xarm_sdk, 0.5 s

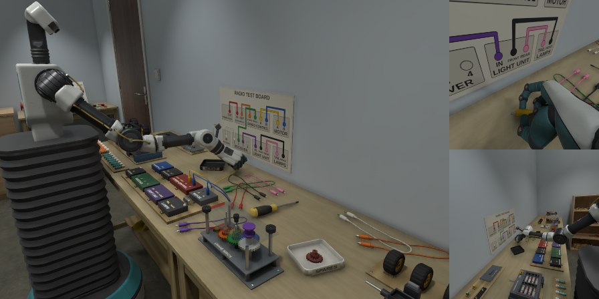R 678 -435 25, 43 28 -86, 54 -84 0, 0, tips 15 35 106, 26 54 107, 7 45 62, -10 43 56, -22 42 51. Base. Camera -102 -1487 533, 53 79 -31, 82 -57 -3
arm.set_servo_cartesian([678.5, -435.2, 24.6, 179.8, -30.8, 33.0])
arm.set_gripper_position(0)
arm.move_thumb(15.1, 35.3, 106.1)
arm.move_index(25.7, 53.9, 107.3)
arm.move_middle(6.6, 45.2, 62.5)
arm.move_ring(-10.3, 42.9, 56.1)
arm.move_little(-22.1, 42.1, 50.7)
base.move(0.0, 0.0, 0.0)

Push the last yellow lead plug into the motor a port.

arm.set_servo_cartesian([677.7, -439.7, 97.3, 177.7, -28.1, 38.4])
arm.set_gripper_position(3)
arm.move_thumb(21.2, 48.4, 98.1)
arm.move_index(21.7, 42.9, 100.3)
arm.move_middle(6.6, 44.5, 62.4)
arm.move_ring(-10.5, 43.2, 56.1)
arm.move_little(-21.7, 42.2, 50.7)
